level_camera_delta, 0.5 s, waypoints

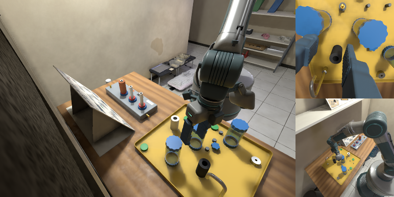R 157 412 301, -1 100 2, 91 0 41, 47. Base. Camera 569, -3 64 77, 100 4 0

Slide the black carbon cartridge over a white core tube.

R538553448499500499500
